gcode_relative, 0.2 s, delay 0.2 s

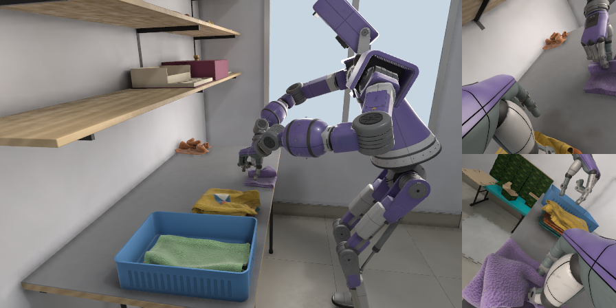R 485 5 47, 1 17 -99, 3 98 17, 7, tips 15 32 124, 15 63 125, 7 43 71, -10 41 64. L 489 271 144, 16 -13 -98, -76 62 -21, 31, tips 15 -15 124, 15 -79 125, 7 -43 74, -10 -40 66. Base. Camera 320 1302 569, 21 -92 -32, -98 -21 -3

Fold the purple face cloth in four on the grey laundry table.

T1 G91 G1 X0.0 Y0.0 Z0.0 A0.0 B0.0 C0.0 S17.7
T1 M100 (thumb) -0.1 -3.8 -0.2
T1 M100 (index) -0.2 3.5 0.2
T1 M100 (middle) 0.1 -0.3 1.7
T1 M100 (ring) 0.1 -0.5 1.3
